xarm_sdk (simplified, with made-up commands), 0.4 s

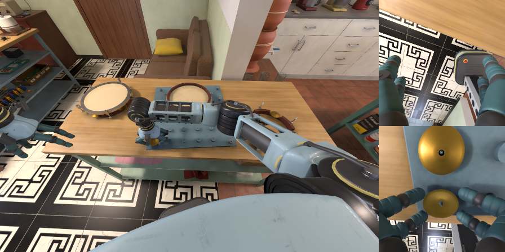R 446 49 14, 0 0 -100, -25 -97 0, 39, tips 18 -28 112, 19 28 112, -19 28 112, -19 -28 112. L 461 387 153, 0 0 -100, 0 -100 0, 112, tips 19 66 131, 19 -66 131, -19 -66 131, -19 66 131. Base. Head -18 54. Camera 123 -20 548, 55 -18 -82, -30 -95 0
right.set_servo_cartesian([445.6, 49.1, 13.7, -179.9, 0.0, -14.4])
right.set_gripper_position(300)
right.move_thumb(18.4, -27.9, 112.1)
right.move_index(18.6, 27.8, 112.3)
right.move_middle(-18.6, 28.1, 112.3)
right.move_ring(-18.6, -27.7, 112.1)
left.set_servo_cartesian([460.8, 386.9, 152.6, 180.0, 0.1, 0.0])
left.set_gripper_position(850)
left.move_thumb(18.6, 66.1, 131.0)
left.move_index(18.6, -66.1, 131.0)
left.move_middle(-18.6, -66.1, 131.0)
left.move_ring(-18.6, 66.1, 131.0)
base.move(0.0, 0.0, 0.0)
head.move(-17.6, 54.5)

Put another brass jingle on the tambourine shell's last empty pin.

right.set_servo_cartesian([445.7, 47.6, 14.4, -179.9, 0.0, -14.4])
right.set_gripper_position(290)
right.move_thumb(18.4, -26.5, 110.6)
right.move_index(18.6, 26.3, 110.8)
right.move_middle(-18.6, 26.6, 110.9)
right.move_ring(-18.6, -26.2, 110.6)
left.set_servo_cartesian([460.9, 387.0, 152.5, 180.1, 0.1, 0.0])
base.move(-0.3, -0.1, 0.0)
